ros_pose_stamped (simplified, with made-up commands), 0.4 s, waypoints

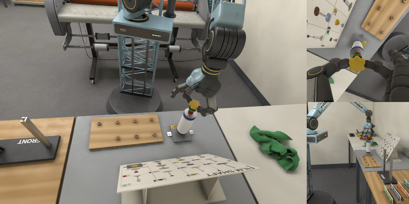R 645 361 231, 0 0 -100, -71 -70 0, 36, tips 0 -33 158, 30 94 176, 0 26 160, -30 95 176. Base. Camera 1073 194 701, -66 0 -75, -13 99 11
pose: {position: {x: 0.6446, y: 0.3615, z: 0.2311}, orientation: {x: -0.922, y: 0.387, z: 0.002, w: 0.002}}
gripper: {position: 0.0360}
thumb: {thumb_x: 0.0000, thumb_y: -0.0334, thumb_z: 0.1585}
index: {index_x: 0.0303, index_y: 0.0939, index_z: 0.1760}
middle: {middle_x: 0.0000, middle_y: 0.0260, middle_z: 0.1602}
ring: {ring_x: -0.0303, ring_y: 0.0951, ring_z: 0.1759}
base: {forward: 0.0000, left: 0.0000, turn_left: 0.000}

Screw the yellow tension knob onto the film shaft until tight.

pose: {position: {x: 0.6456, y: 0.3634, z: 0.2318}, orientation: {x: -0.755, y: 0.656, z: 0.001, w: -0.001}}
gripper: {position: 0.0213}
thumb: {thumb_x: 0.0000, thumb_y: -0.0276, thumb_z: 0.1557}
index: {index_x: 0.0303, index_y: 0.0940, index_z: 0.1759}
middle: {middle_x: 0.0000, middle_y: 0.0145, middle_z: 0.1558}
ring: {ring_x: -0.0303, ring_y: 0.0949, ring_z: 0.1760}
base: {forward: 0.0002, left: 0.0000, turn_left: 0.000}
